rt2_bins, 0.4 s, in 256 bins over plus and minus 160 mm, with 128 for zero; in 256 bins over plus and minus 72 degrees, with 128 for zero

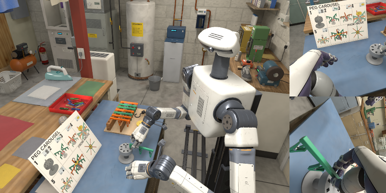R 416 -145 131, 41 -23 -89, 50 86 1, 5, tips 15 36 124, 24 56 125, 6 56 125, -10 43 56, -22 42 51. L 428 123 228, -18 -47 -86, -93 36 1, 96, tips 15 12 123, 21 -106 124, 4 -106 125, -13 -107 122, -28 -104 102. Base. Camera 559 777 1016, -18 -84 -51, -98 21 1

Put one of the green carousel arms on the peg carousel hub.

0 128 128 127 132 129 129 255 127 128 128 128 128 128 128 128 128 128 128 128 128 128 128 128 128 128 128 128 128 0 128 128 128 128 128 128 128 128 128 128 128 128 128 128 128 128 128 128
